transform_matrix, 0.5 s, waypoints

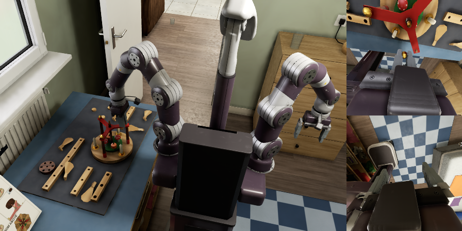R 226 -378 305, 0 0 -100, 0 -100 0, 94. L 197 462 207, -2 -11 -99, 100 -6 -1, 14. Base. Camera -796 50 1166, 75 13 -65, 21 -98 5
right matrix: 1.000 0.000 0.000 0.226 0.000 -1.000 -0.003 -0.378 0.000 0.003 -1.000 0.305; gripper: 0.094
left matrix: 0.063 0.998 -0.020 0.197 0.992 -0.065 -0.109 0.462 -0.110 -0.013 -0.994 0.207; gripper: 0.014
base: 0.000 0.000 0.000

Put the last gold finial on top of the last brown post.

right matrix: 1.000 -0.001 0.000 0.226 -0.001 -1.000 -0.002 -0.378 0.000 0.002 -1.000 0.305
left matrix: 0.062 0.998 -0.008 0.236 0.992 -0.063 -0.113 0.462 -0.113 -0.001 -0.994 0.202; gripper: 0.000
